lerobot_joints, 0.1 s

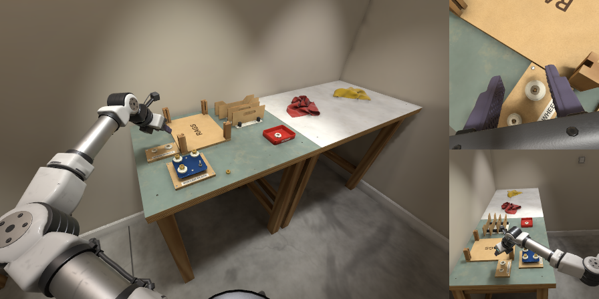R joints -81 93 79 78 83 62 11, 819 389 110, 63 -7 -77, -12 -99 -1, 47. Torso joints 558. Base. Camera 254 17 511, 76 15 -63, 19 -98 0
{"j1.pos": -81.3, "j2.pos": 93.0, "j3.pos": 79.3, "j4.pos": 77.7, "j5.pos": 82.5, "j6.pos": 62.4, "j7.pos": 11.1, "grip.pos": 43, "t1.pos": 558.0, "forward.pos": 0.0, "left.pos": 0.0, "turn_left.pos": 0.0}

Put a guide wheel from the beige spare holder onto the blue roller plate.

{"j1.pos": -81.8, "j2.pos": 90.5, "j3.pos": 81.5, "j4.pos": 79.7, "j5.pos": 84.9, "j6.pos": 59.7, "j7.pos": 10.2, "grip.pos": 43, "t1.pos": 558.1, "forward.pos": -0.1, "left.pos": 0.2, "turn_left.pos": 0.0}
